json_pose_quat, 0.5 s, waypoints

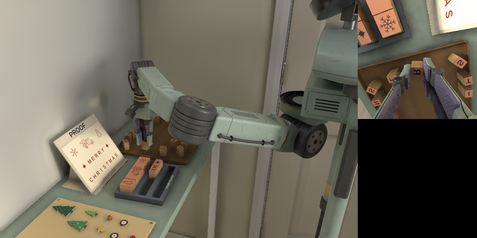R 718 26 62, 0 0 -100, 99 -14 0, 21. Base. Camera 170 936 633, 38 -82 -42, -91 -42 0
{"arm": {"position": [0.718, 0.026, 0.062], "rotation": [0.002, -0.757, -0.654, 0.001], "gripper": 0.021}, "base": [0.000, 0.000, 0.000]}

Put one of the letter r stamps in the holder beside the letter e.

{"arm": {"position": [0.694, 0.061, 0.099], "rotation": [-0.013, -0.733, -0.680, -0.013], "gripper": 0.000}}
